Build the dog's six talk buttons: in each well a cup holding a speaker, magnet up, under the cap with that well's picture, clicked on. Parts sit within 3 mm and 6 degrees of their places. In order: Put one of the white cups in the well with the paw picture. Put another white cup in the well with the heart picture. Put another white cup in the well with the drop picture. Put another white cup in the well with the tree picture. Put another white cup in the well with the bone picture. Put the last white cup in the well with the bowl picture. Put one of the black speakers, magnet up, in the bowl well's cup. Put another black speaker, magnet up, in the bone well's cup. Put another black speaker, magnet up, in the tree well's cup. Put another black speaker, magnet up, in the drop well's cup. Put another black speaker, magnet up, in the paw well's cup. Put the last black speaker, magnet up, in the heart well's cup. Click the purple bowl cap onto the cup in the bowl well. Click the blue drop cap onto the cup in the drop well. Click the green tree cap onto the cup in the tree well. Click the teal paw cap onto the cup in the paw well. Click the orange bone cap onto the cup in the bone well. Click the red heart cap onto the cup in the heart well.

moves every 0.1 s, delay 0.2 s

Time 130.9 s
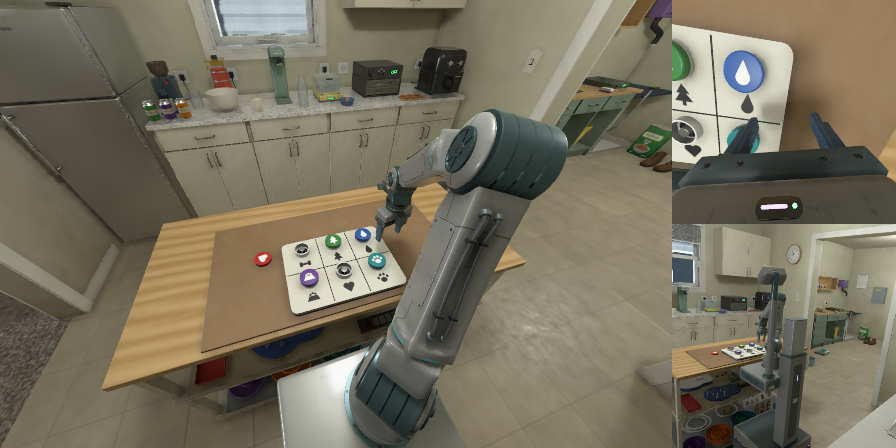C543 R548637388497600504587501549074e551529313

R535501566504516500500
R535501566504516500500
R534501566504515500500
R534501564504514500500
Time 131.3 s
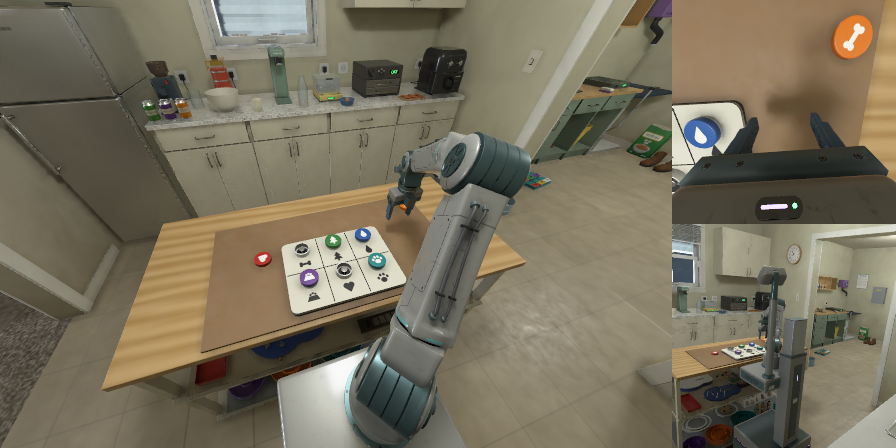C543 R562637414497600508596501529074e559542329

R529501556504513500500
R523504545504510500500
R514510528503506500500
R507516513501503499500
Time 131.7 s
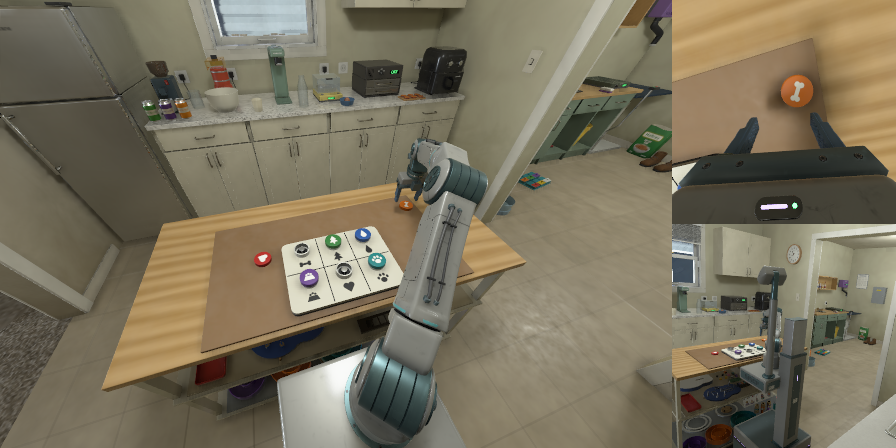C543 R577637441499599514600500507074e561568349

R502515504
R500511501
R500507500501500500500
R500503500
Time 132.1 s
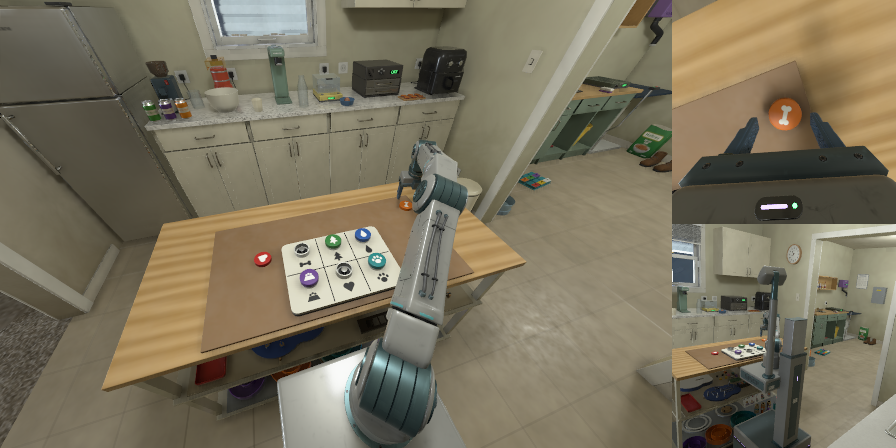C543 R579642446500599515600500504074e561574352

hold
hold
hold
R500506499
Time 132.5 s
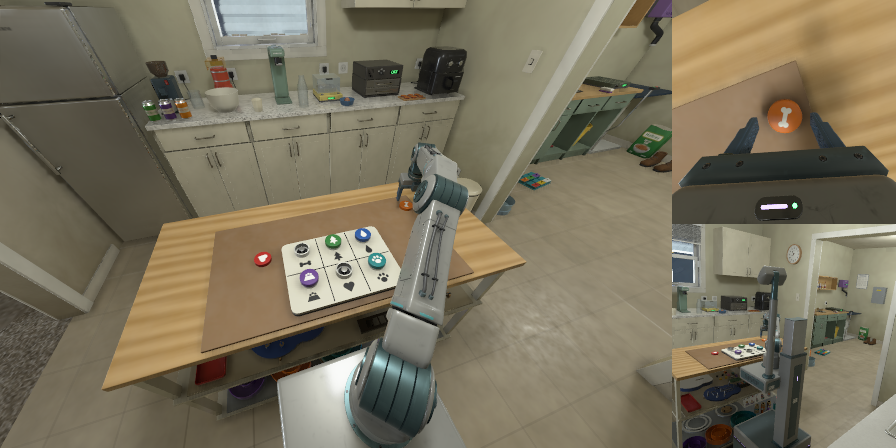C543 R579644446500599516600500504074e561574352

R501512498
R501518498
R501519499
R500516500
R500511500
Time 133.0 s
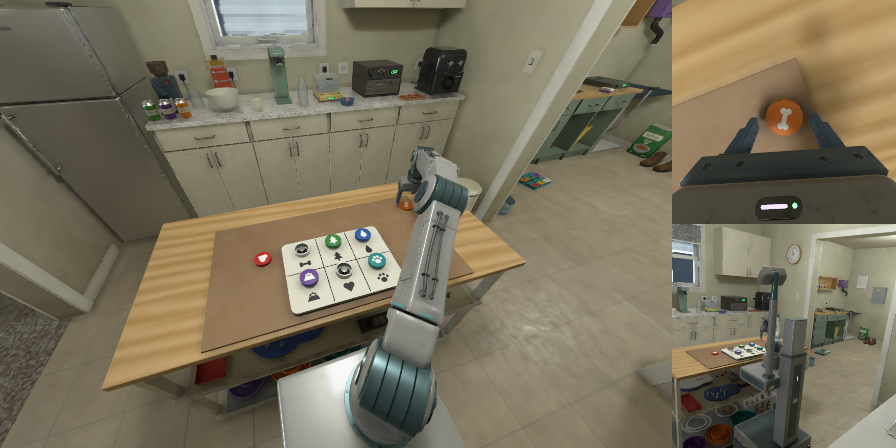C543 R580649446500599516600500504074e562575352

hold
hold
hold
R500500500500500500475
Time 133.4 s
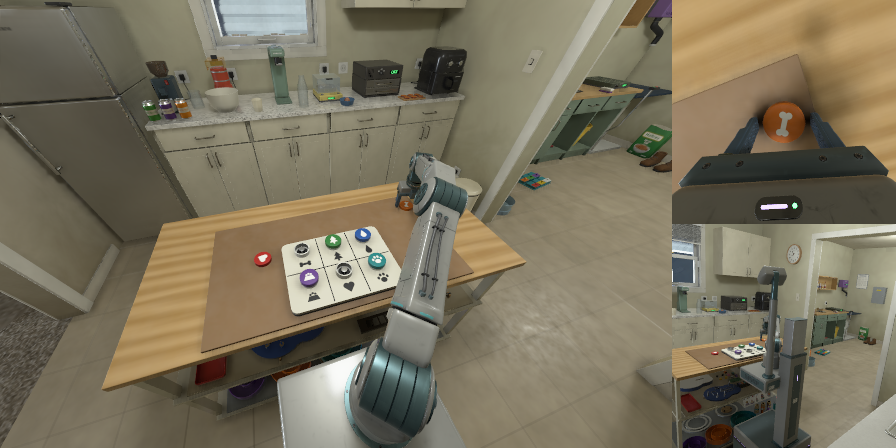C543 R580653446500599516600500504074e562576353

hold
hold
hold
hold
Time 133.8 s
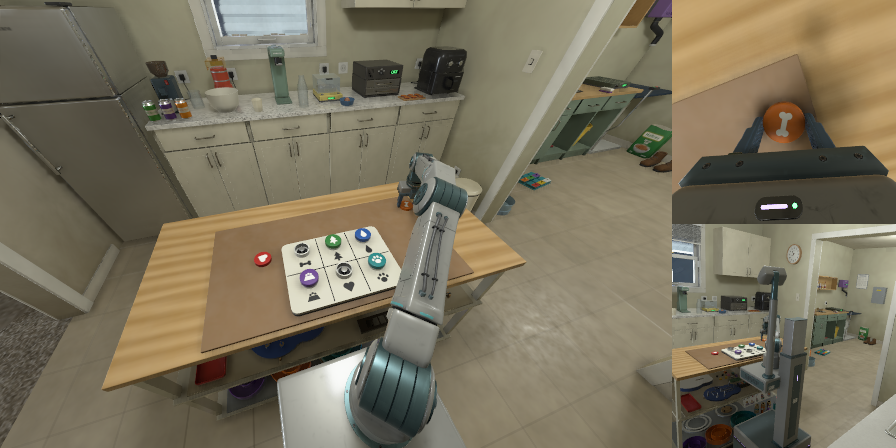C543 R580653446500599516600500504058e562576353

hold
R493490495500502500500
R483478489499505500500
R467464478498509500500
R453460470497513500500e478446476
R443468463496516500500
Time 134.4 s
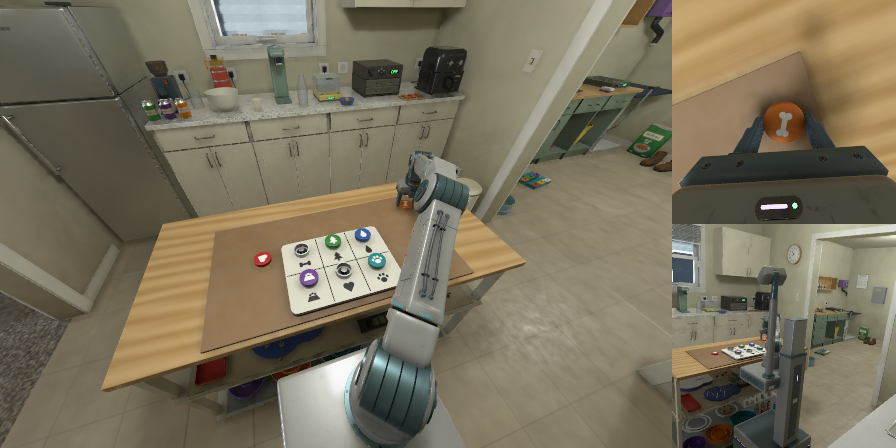C543 R577649444500599515600500501058e561571351

R437482459496517501500
R436495458496518501500
R436498458496518501500
R436499459496517501500
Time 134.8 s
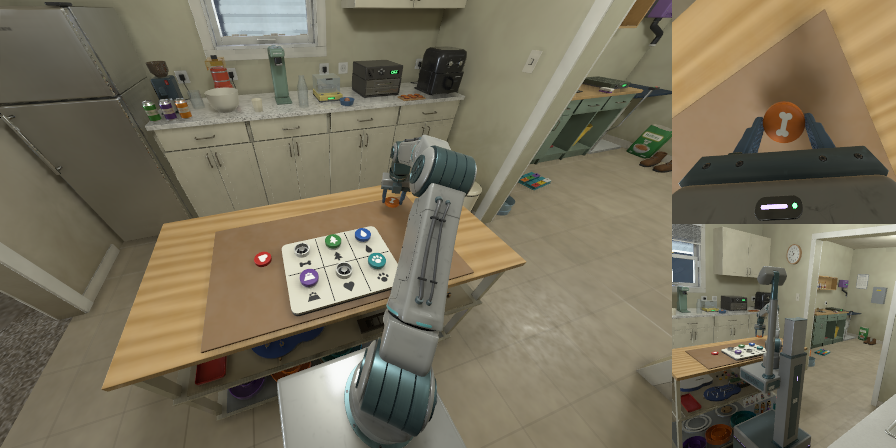C543 R556637430502599511598500480058e550550341

R436500459496517502500
R436500459496517502500e472481481
R436499458496518502500e474483482
R435499459496518502500
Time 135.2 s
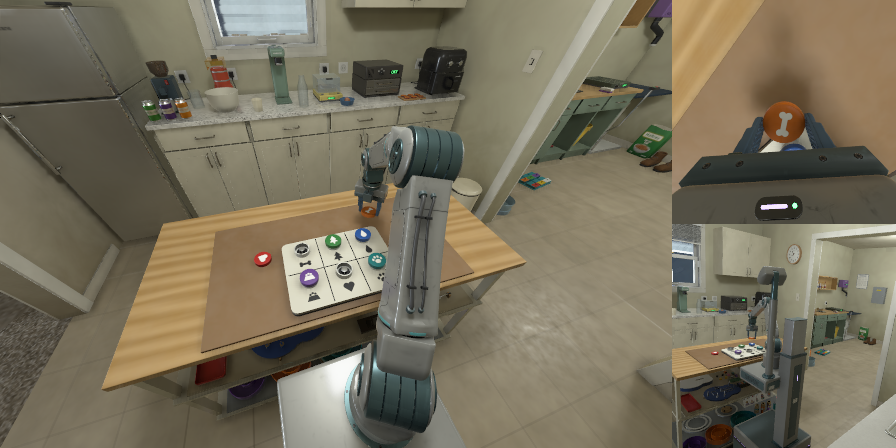C543 R527637411503600505589500454058e533536330

R435499459497518502500
R435500459497517503500
R437500460497517503500
R439500462497517503500
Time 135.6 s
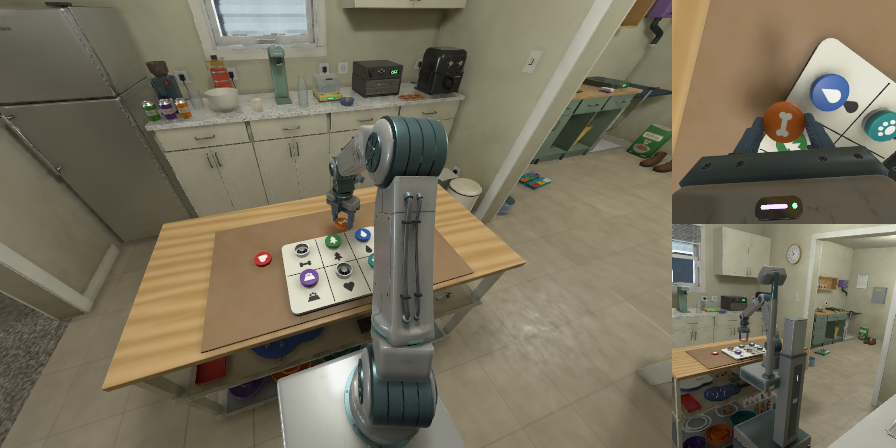C543 R504637397501600501577500436058e525532325

R444500465498515503500
R458501473498511502500
R474503483499507501500
R488507493499504501500
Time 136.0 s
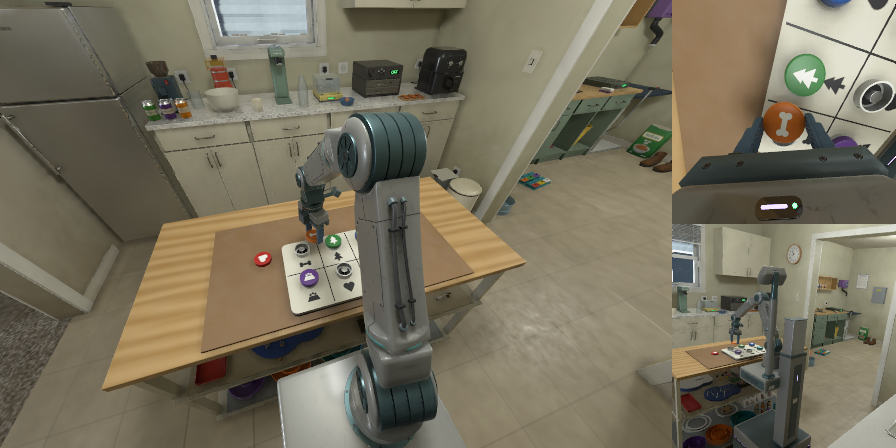C543 R479637381497600498560500420058e515529319

R495509498
R500508500
R500506500
hold
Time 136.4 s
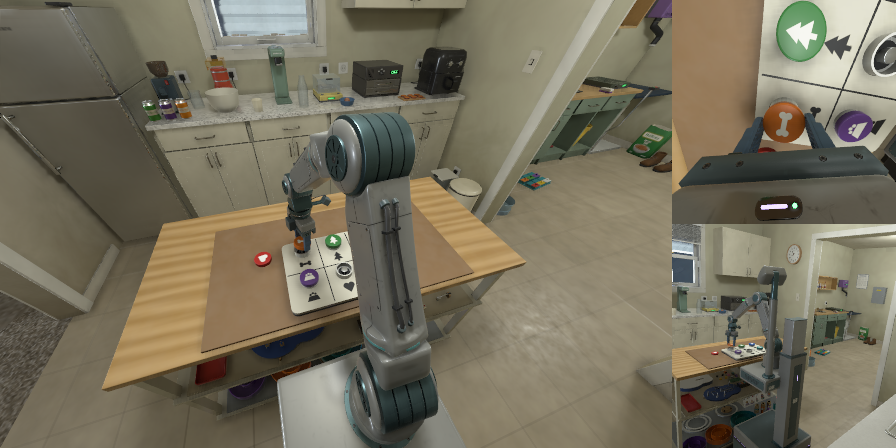C543 R472639377496600497554500416058e512529318

R500501500
hold
hold
R500503500
R499505500
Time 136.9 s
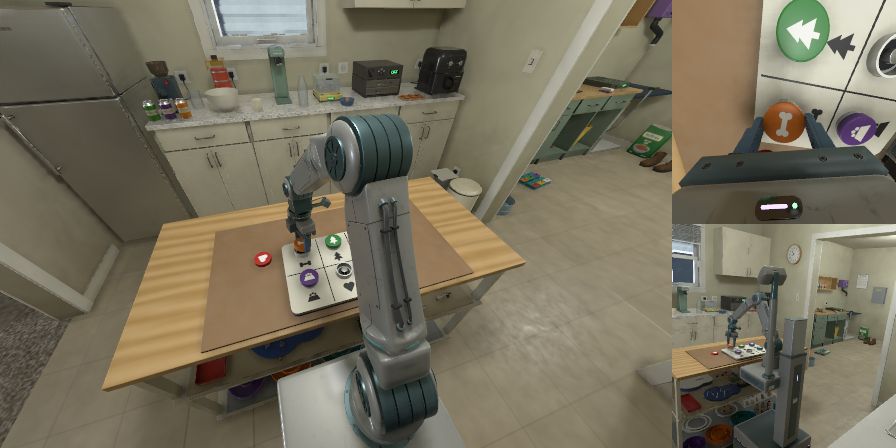C543 R472641377495600497554500416058e511530319

R498506500
R498505499501500499500
R497503498
R497502498502500498500
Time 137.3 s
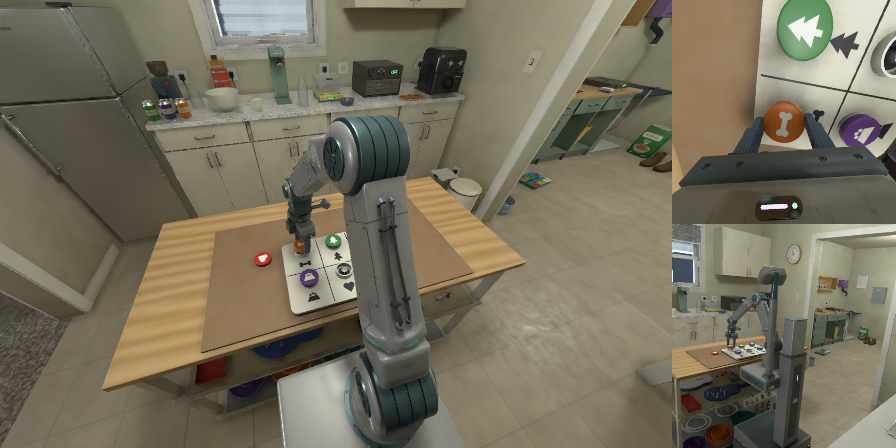C543 R472643377496600497554500416058e511530320

R498502499503500495500
R499504499504500493500
R499504499505500492500
R499504500505500492500
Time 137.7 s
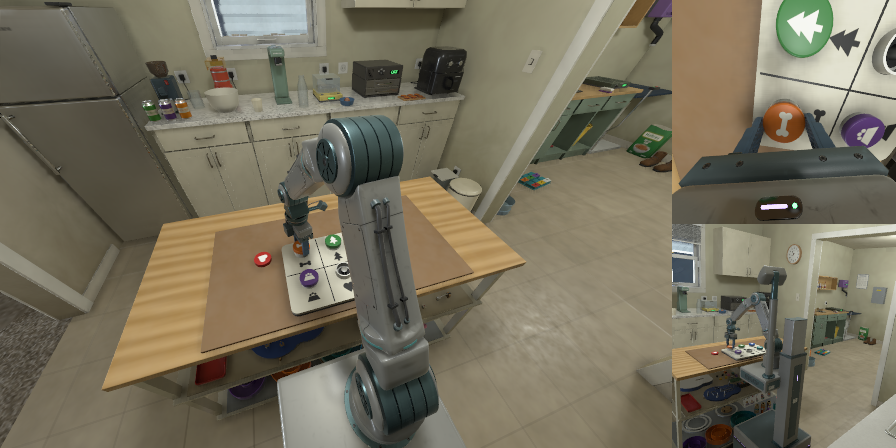C543 R471644376501600500554500416058e509530319

R500504500505500493500e490502498
R500505501504499494500
R500507500
R500509500501500498500
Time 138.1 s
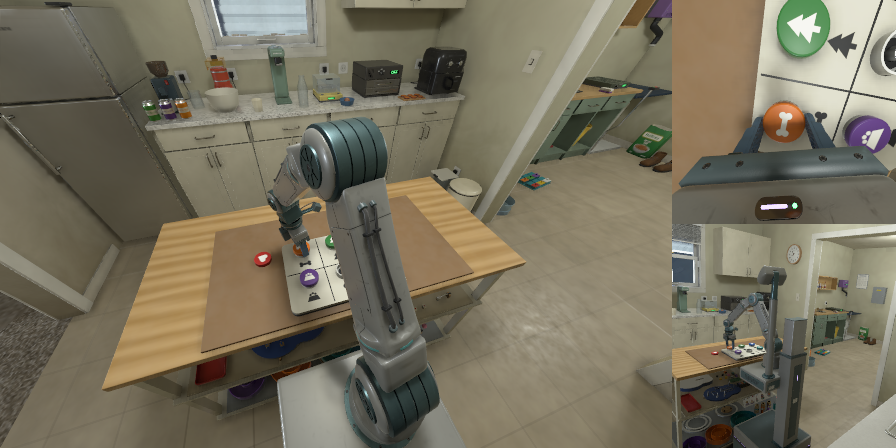C543 R471645376512599508554500416058e503531318

hold
R500508500
hold
hold
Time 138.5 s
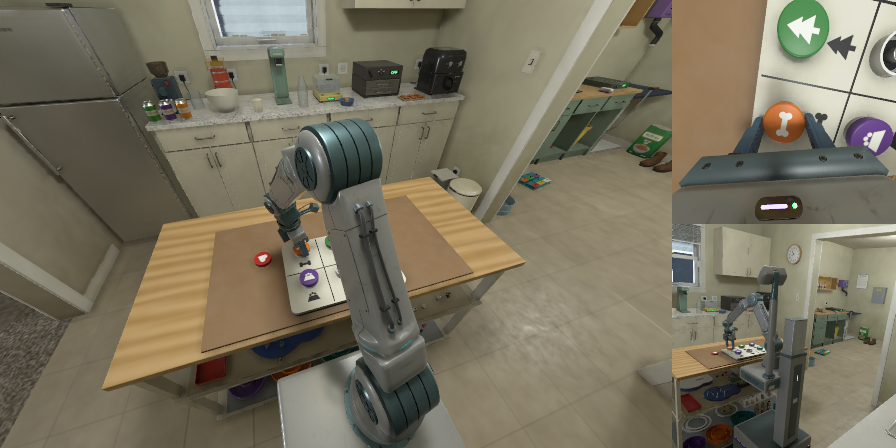C543 R471646377514599510555501416058e501531318

R500505500
R500502500499500501516
R500501500
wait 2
R500498500
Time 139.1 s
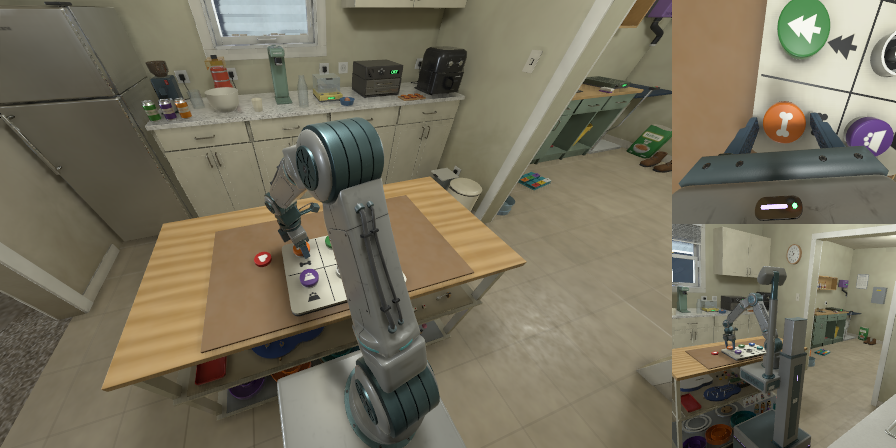C543 R471646376513599509555500416074e502531317

R498490499
R493482499499500500500
R479479496498500502500
R464482494497500504500
R446490490496500506500
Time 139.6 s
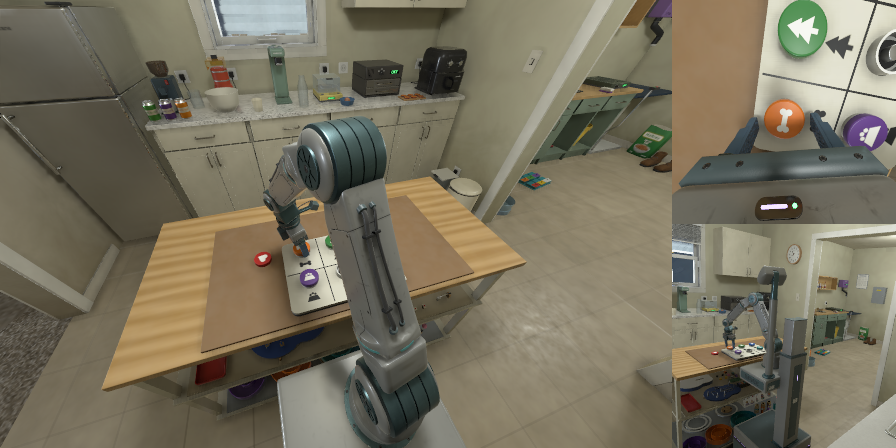C543 R470642376513599508554500416074e503530316

R437497489496500507500
R439502489496500507500
R452504491496500506500
R471509494
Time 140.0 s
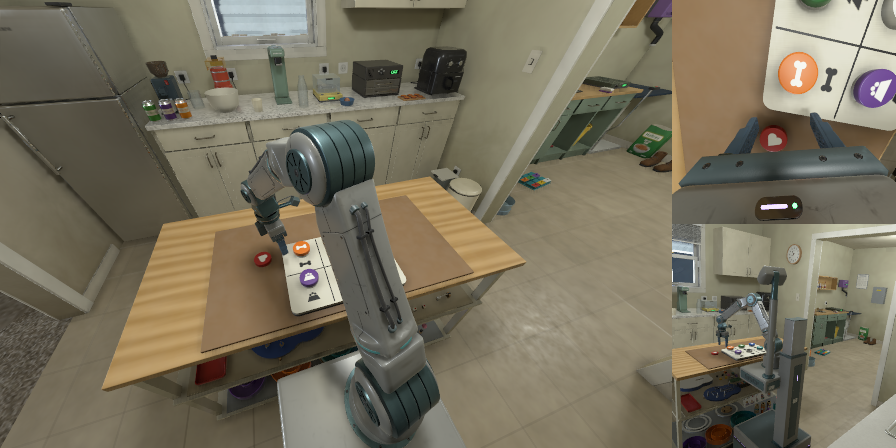C543 R447638372505600503555500416074e496533318

R486515498499500502500
R496516500
R499513500
hold
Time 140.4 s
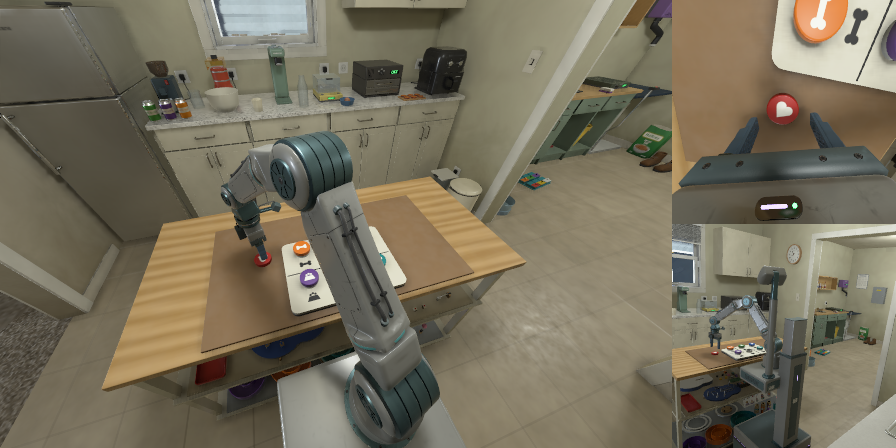C543 R437641370501600500555500416074e492536320

hold
R501500500
hold
hold
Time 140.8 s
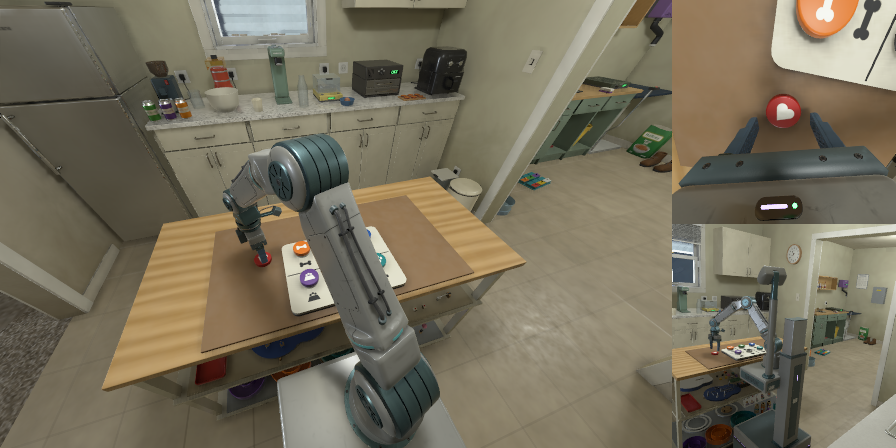C543 R436644370500600500555500416074e491538321

R500505500e501503505
R500512500
R500519500
R500520500
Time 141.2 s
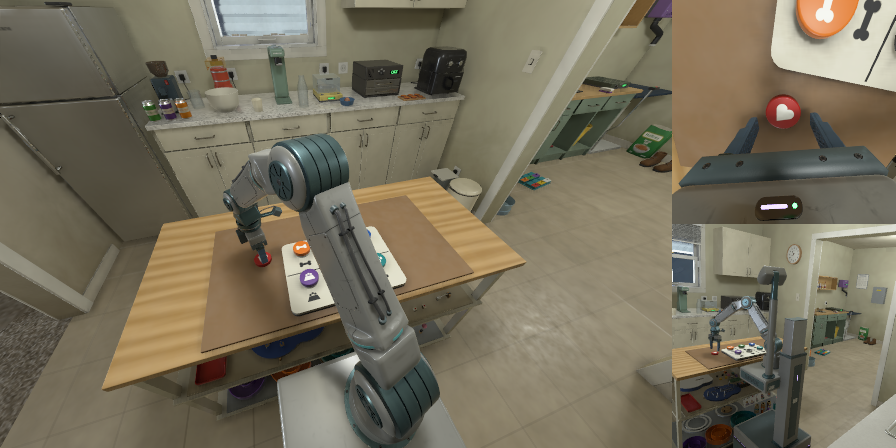C543 R436646370500600500555500416074e491538323

R500516500
R500510500
R500505500
hold
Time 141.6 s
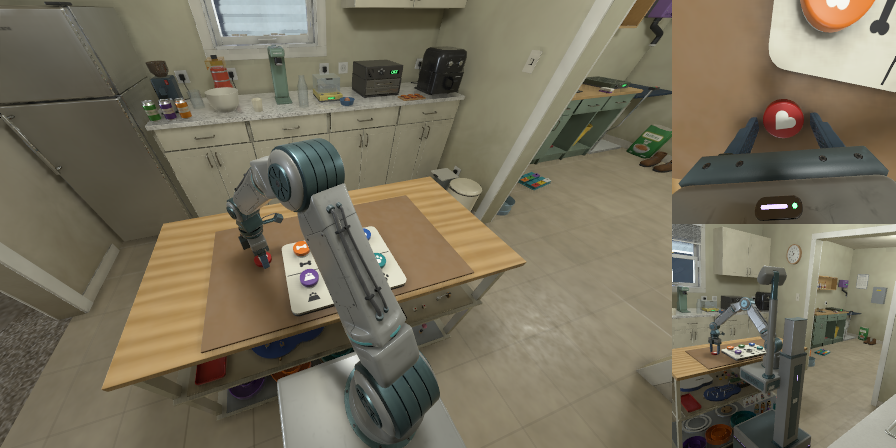C543 R436652370500600500555500416074e490541324

hold
R500499500500500500475
hold
R500500500
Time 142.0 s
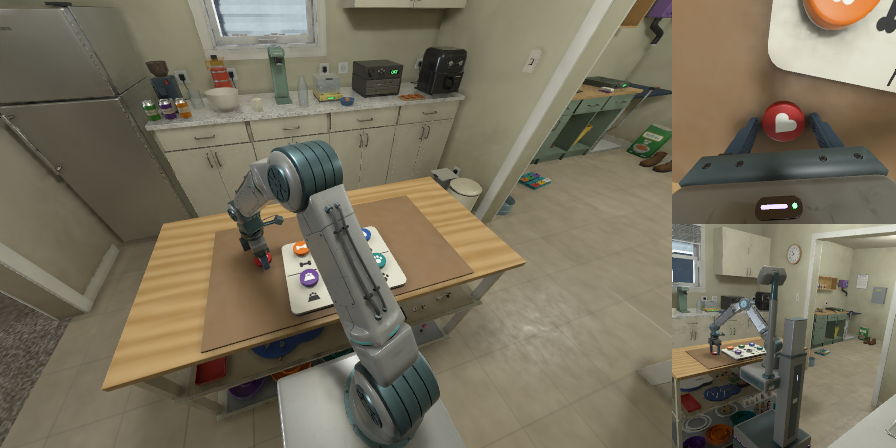C543 R436654370500600500555500416074e489541325

hold
hold
hold
R508490498500493501500
R517478496499485501500
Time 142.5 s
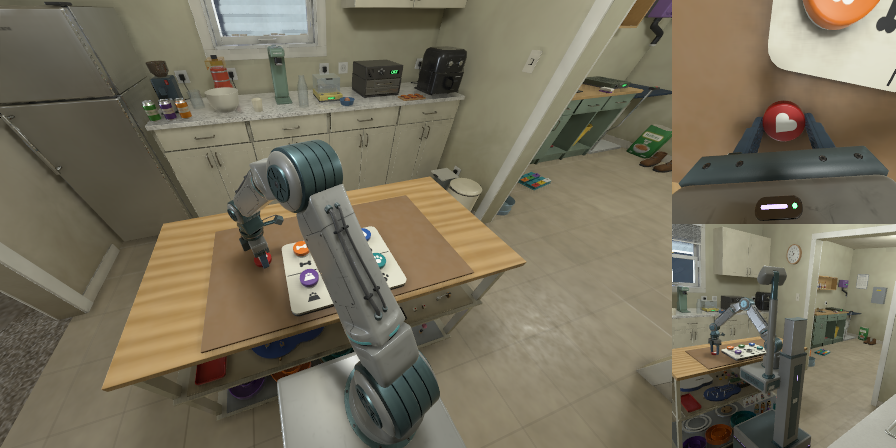C543 R436653370500600500555500416058e489541325

R534464493498471502500
R547461489496459503500
R558469487495449503500
R563482485494445502500
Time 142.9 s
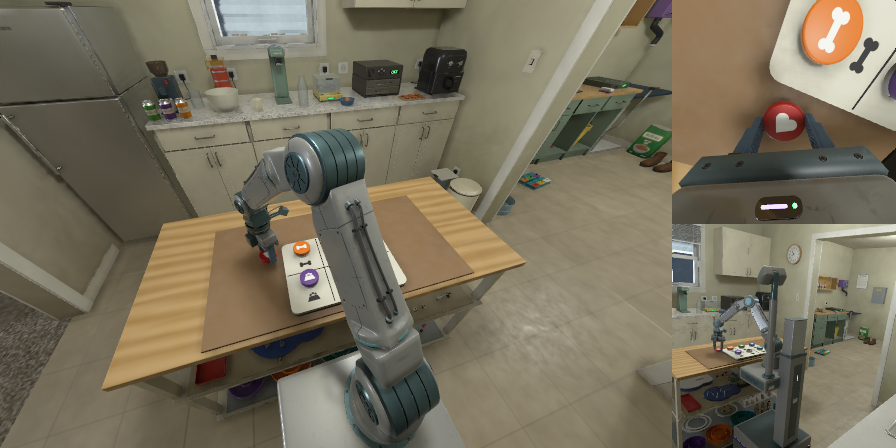C543 R445644368498600499576500435058e497536322

R564494485494443501500
R566498485493443500500
R567499485494443499500e532492489
R566500486494443497500
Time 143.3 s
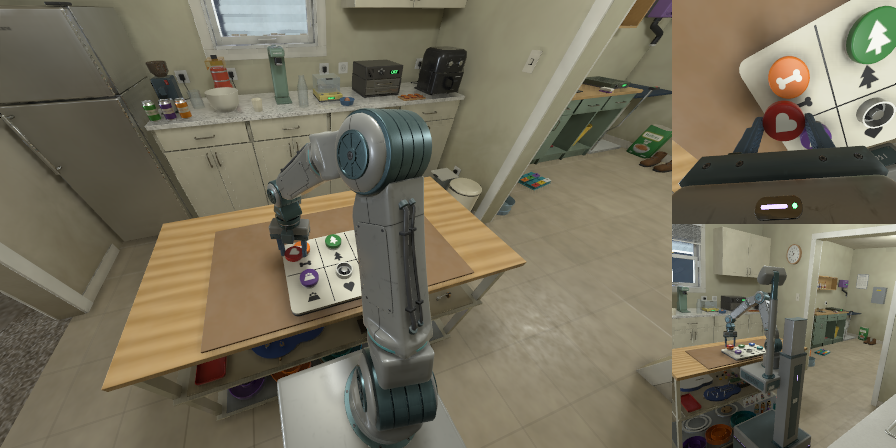C543 R470637362500600491600500505058e516527316

R564500487495446497500
R558500489496451496500
R544501492498463497500
R528503495499475497500
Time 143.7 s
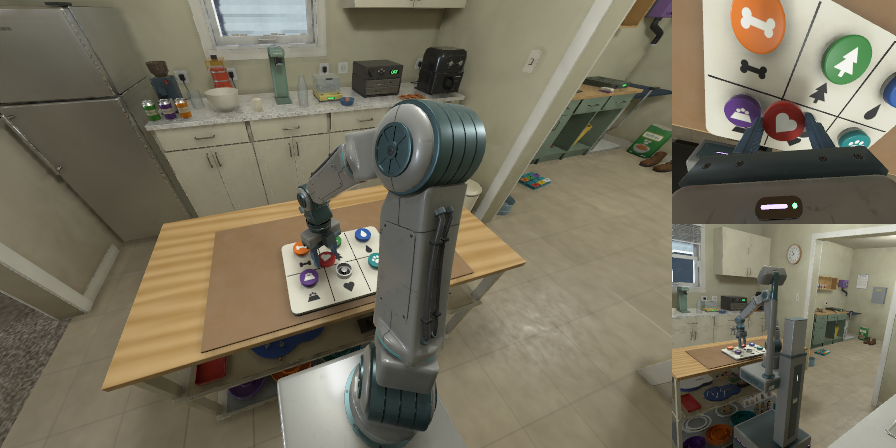C543 R496637357512598488568500573058e527523310

R513507498499488498500
R505509499
R501509500
R500506500
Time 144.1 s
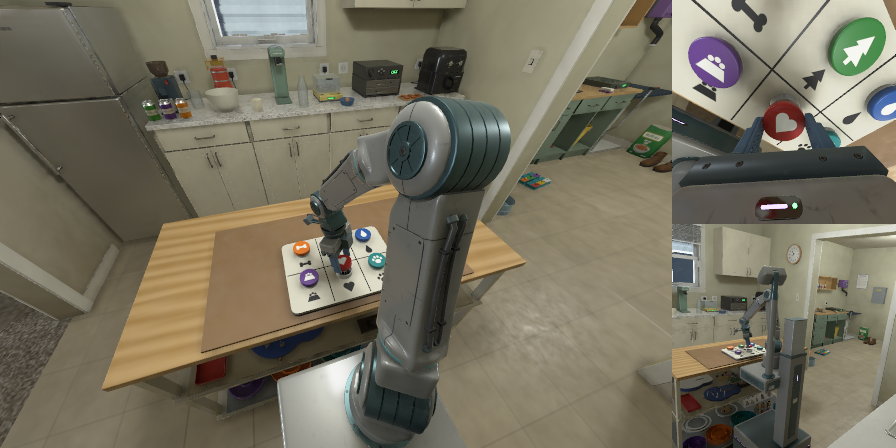C543 R506639355519598491543500590058e529522305

hold
hold
hold
R500503500
R501506500500500501500
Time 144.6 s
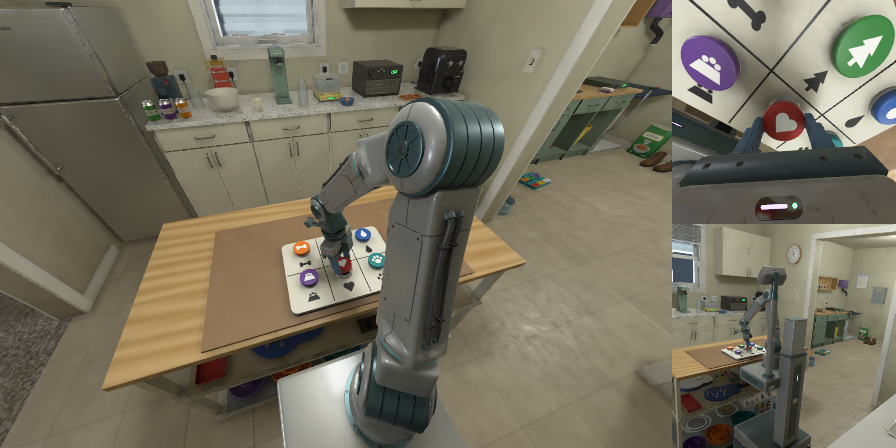C543 R507641355519598491543500590058e530522307

R501507500
R502505499
R502503498501500501500
R503503498501500502500
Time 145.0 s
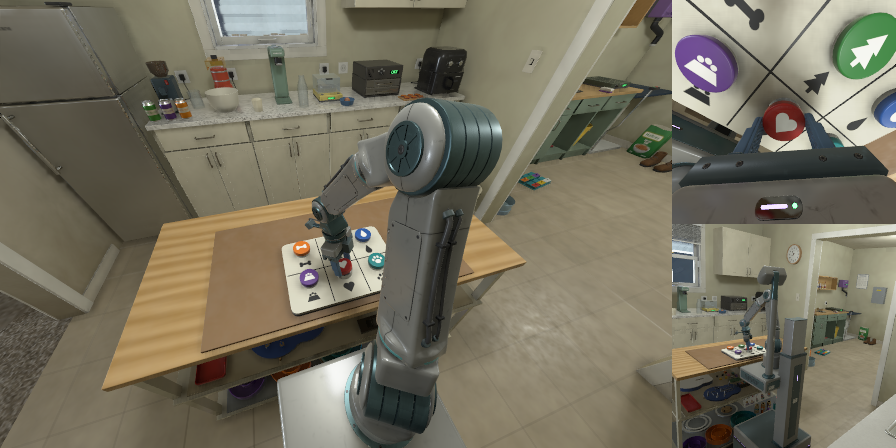C543 R507643355518598491543500590058e530523309

R503503499502500505500
R501504500504500507500
R500503500504500509500
R500503500504500509500
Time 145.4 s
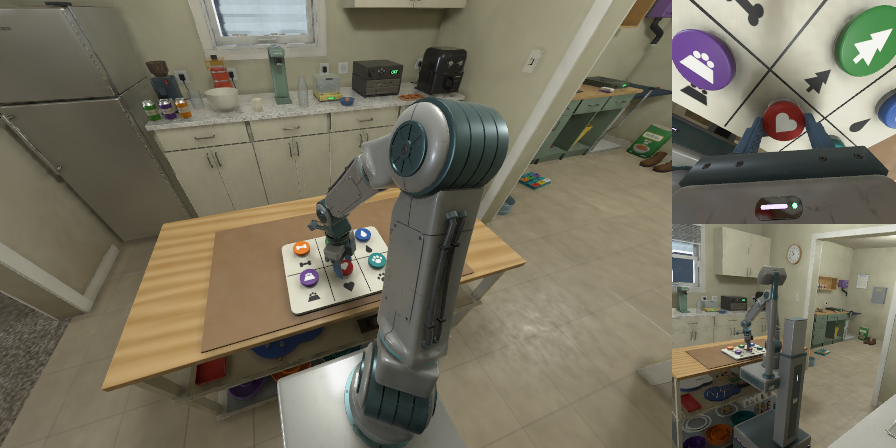C543 R508645354514599493543500590058e531523308

R500504500504500508500
R499506500504500507500
R499508500
R500509500
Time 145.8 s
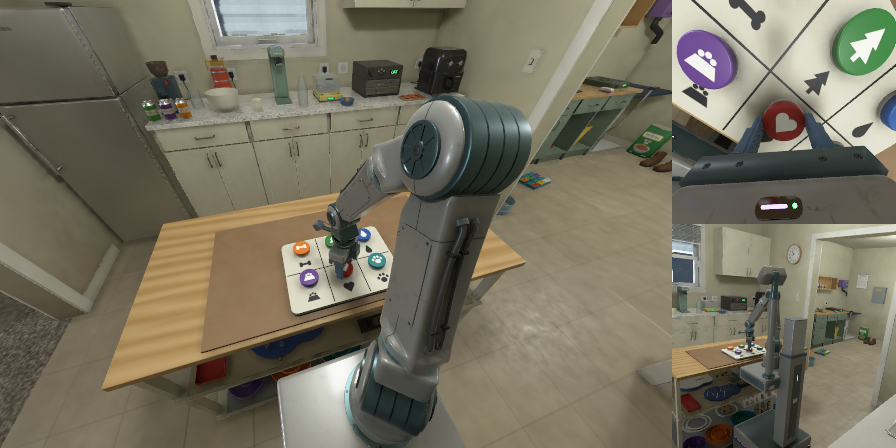C543 R508646354502600499543500590058e533521304

hold
hold
R500505500
R500502500500500500516
R500501500
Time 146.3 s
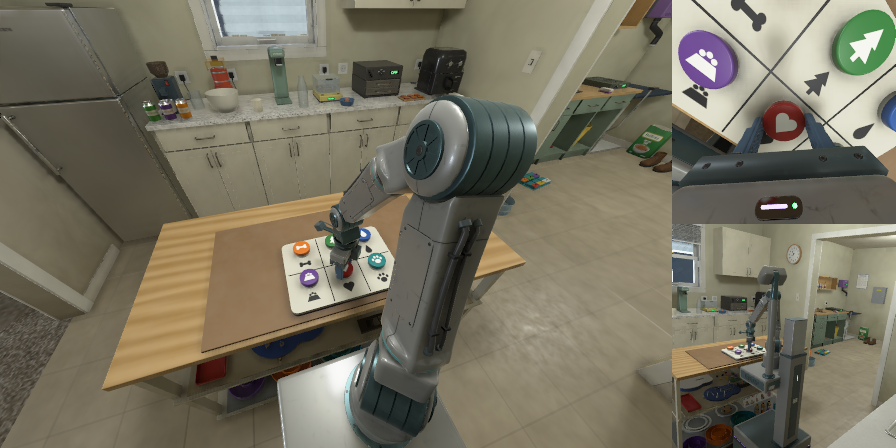C543 R508646355500600501543500590058e534521304

hold
hold
R500498500
R500490500
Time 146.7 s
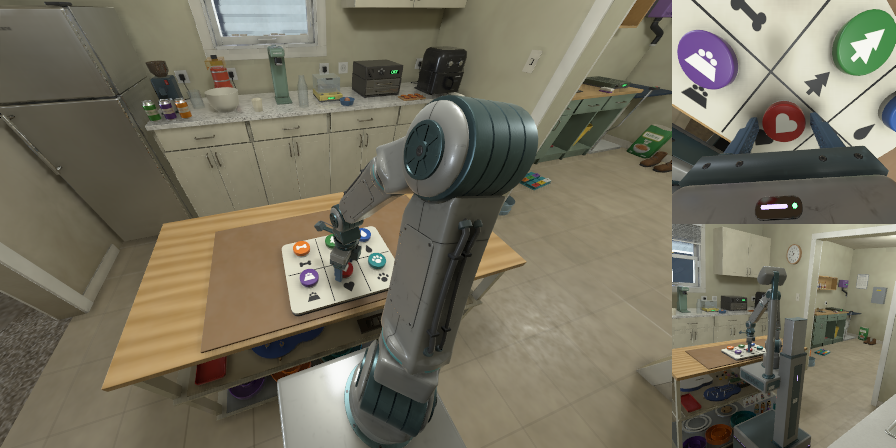C543 R508646354500600501543500590074e534521303

R500480499
R501467496
R502457491
R504450485
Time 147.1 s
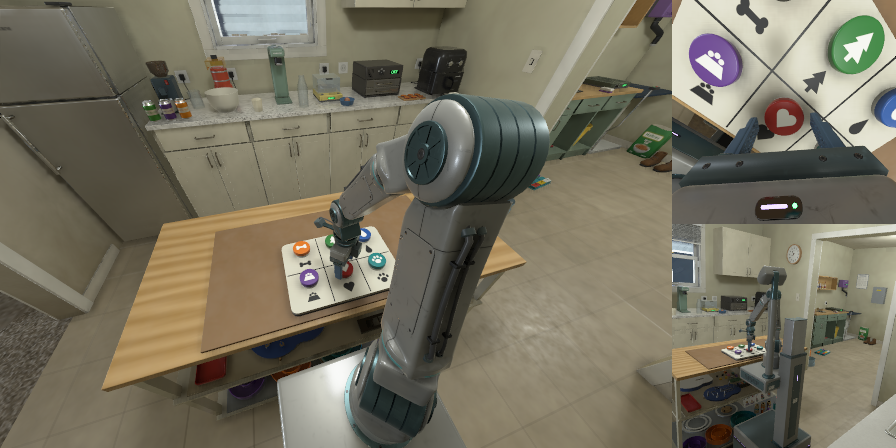C543 R508641354500600501543499590074e533520299

R504449480
R504454481
R503463485
R502478491
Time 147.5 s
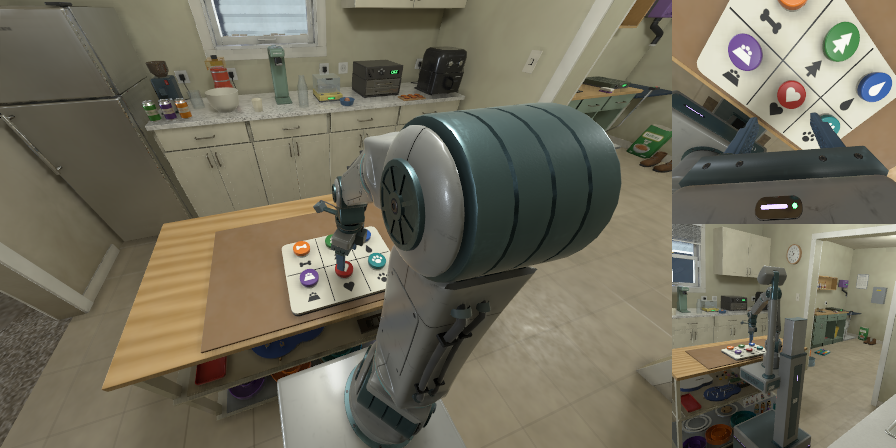C543 R509621348500600501543499590074e523516277

hold
hold
hold
hold
